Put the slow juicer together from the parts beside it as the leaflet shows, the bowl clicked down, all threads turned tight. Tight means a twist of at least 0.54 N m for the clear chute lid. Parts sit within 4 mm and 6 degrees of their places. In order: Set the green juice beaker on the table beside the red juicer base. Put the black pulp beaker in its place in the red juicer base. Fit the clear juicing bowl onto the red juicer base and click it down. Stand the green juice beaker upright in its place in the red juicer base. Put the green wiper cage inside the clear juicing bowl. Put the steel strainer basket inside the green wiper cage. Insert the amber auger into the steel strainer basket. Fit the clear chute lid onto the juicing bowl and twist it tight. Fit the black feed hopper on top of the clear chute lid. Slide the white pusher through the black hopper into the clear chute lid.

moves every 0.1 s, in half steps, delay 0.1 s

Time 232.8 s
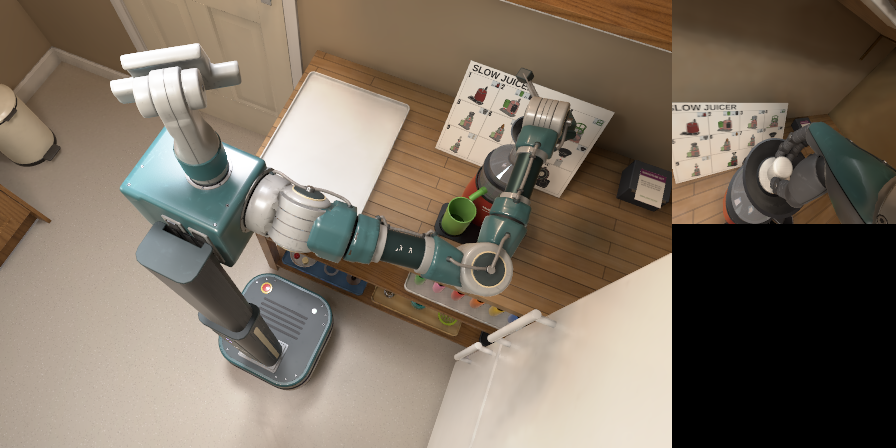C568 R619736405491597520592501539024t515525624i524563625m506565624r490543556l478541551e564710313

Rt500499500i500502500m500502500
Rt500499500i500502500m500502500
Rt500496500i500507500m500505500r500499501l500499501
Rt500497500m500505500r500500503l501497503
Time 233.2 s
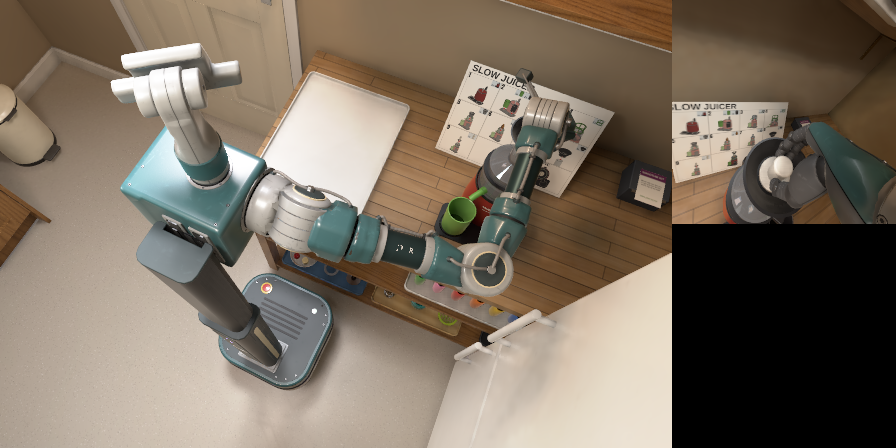C568 R619737405491598520592501539029t515523624i524566625m506567625r490543556l478541551e564709313

Rt500499500r500499504l501498505
Rr500499503
Rm501500501r500497504
Rt500501500i499500500r500498504l500500502
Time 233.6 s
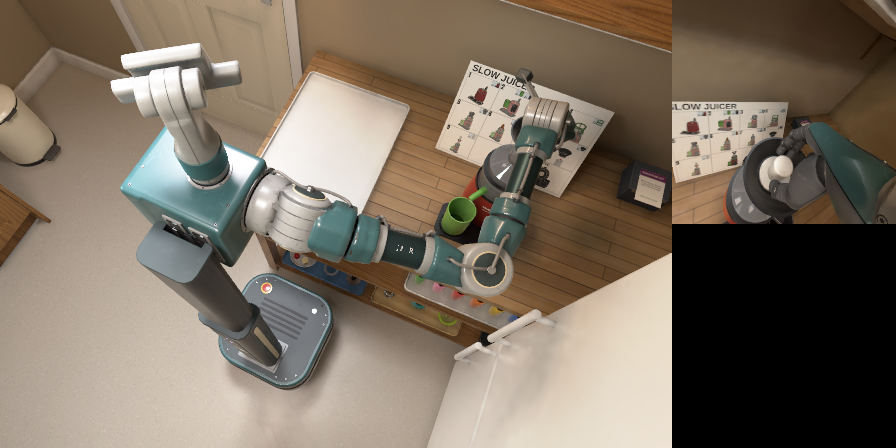C568 R619737405491598520592501539036t515521624i524572625m506572625r490542560l479539556e564709312

Rr500498503
Rr500500502l500500502
Rr500500502
R497494498t500497500i500503500m500503500l500500502
R497476498t500491500i500508500m500509500
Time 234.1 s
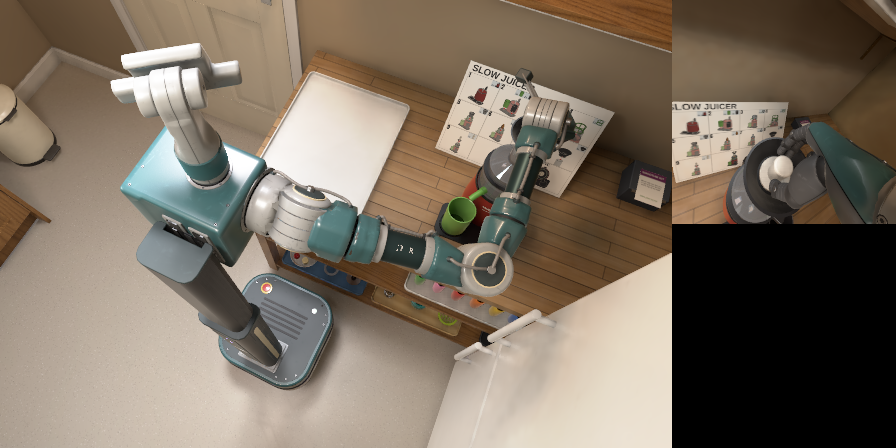C568 R619737405491598520592501539035t515522624i523572625m507572626r490540565l478539558e564709313

R497456498t500488500i500512500m500512500
R496442500
R495438497
R495442482
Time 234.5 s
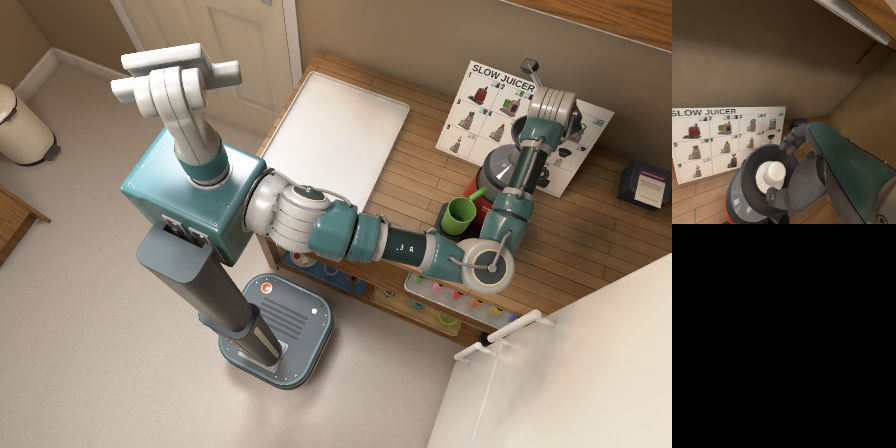C568 R619728405491597520592501539058t515510624i523584625m507584626r490540566l478539559e565709314

R494454465
R488470440
R483484423
R482490413e463384391
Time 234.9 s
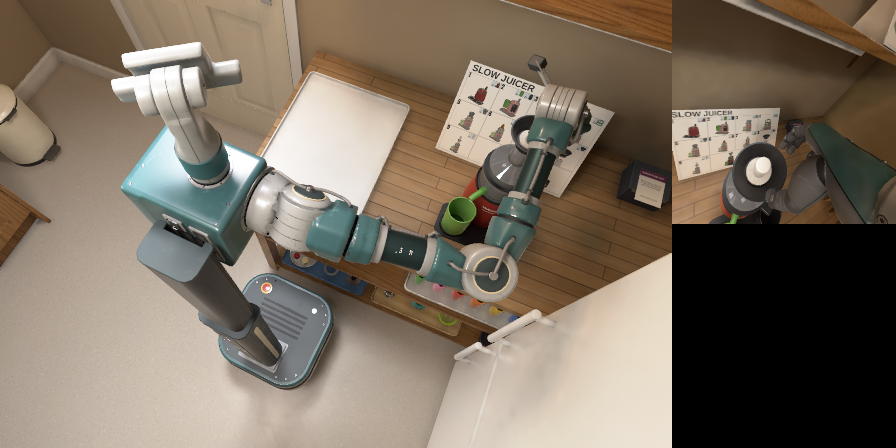C568 R618720397491598520592501539060t515510624i523584625m507584626r490540566l478539559e564704309

R482492417e453374406
R487494446
hold
hold
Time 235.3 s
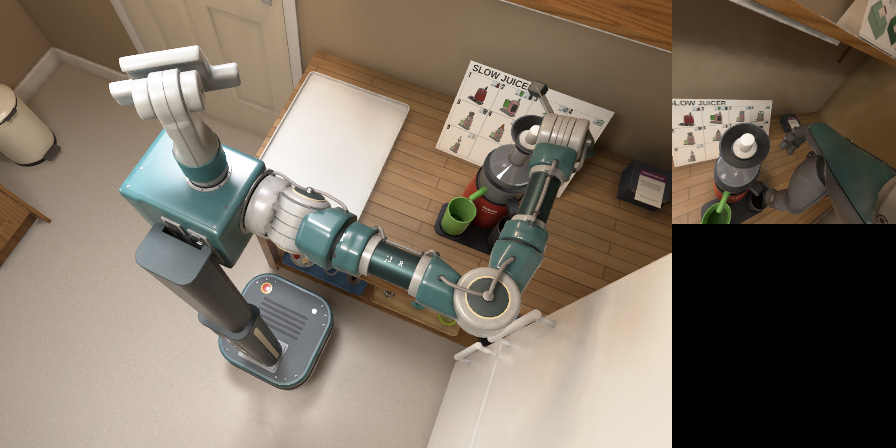C568 R615719382491597520592500539060t515510624i523584625m507584626r490540566l478539559e556682291

hold
hold
hold
R493496496
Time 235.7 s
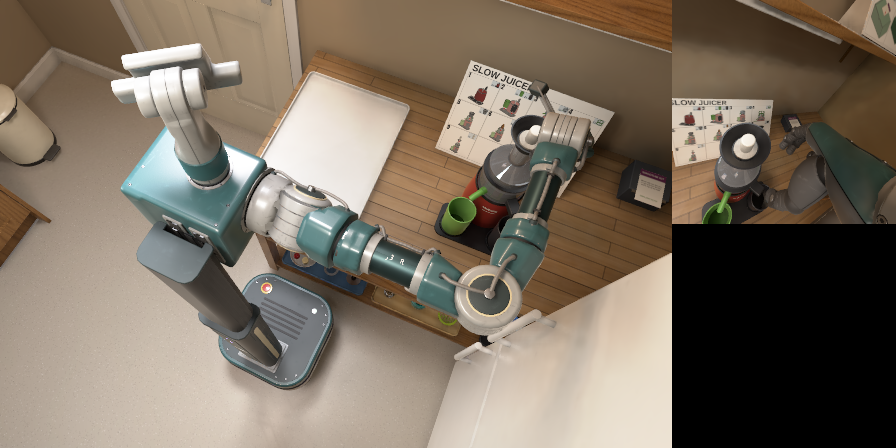C568 R615719383490597520592501539060t515510624i523584625m507584626r490540566l478539559e556682291

hold
hold
R496498500
hold
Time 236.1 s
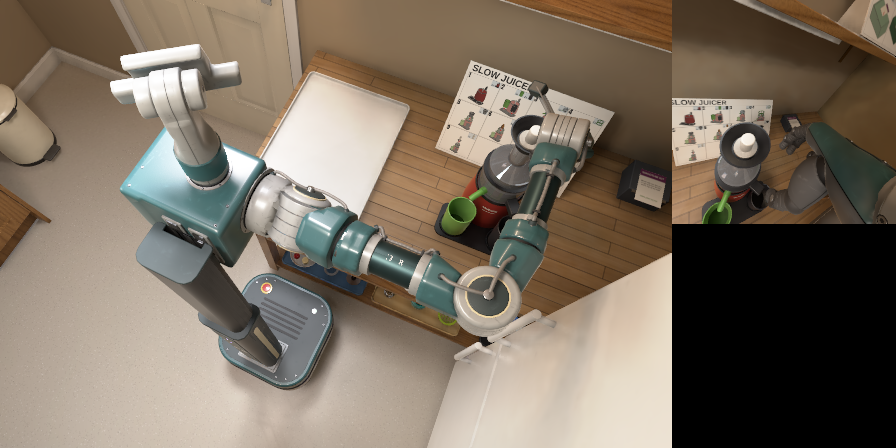C568 R615719383491597520592501539060t515510624i523584625m507584626r490540566l478539559e556681291

hold
hold
hold
hold
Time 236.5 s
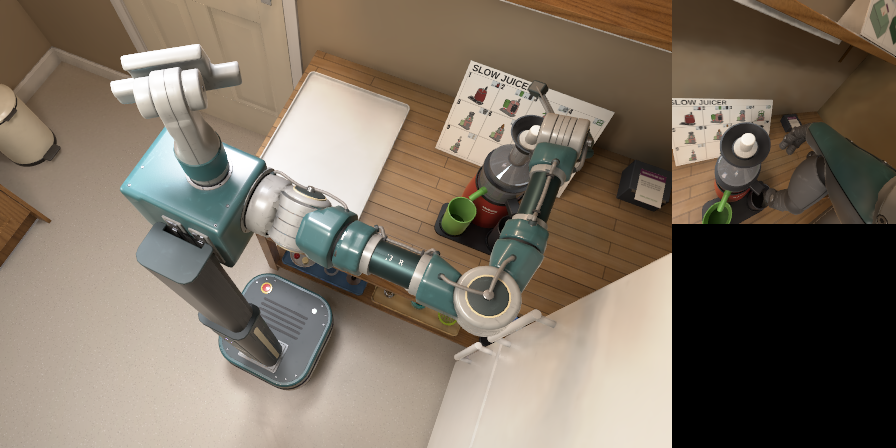C568 R615719383491598520592501539060t515510624i523584625m507584626r490540566l478539559e556681291

hold
hold
hold
hold
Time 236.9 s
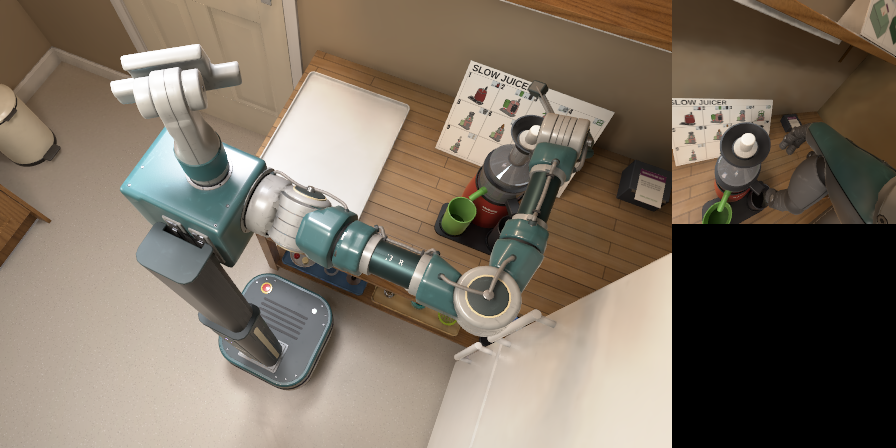C568 R615719383491598520592501539060t515510624i523584625m507584626r490540566l478539559e556681291

done
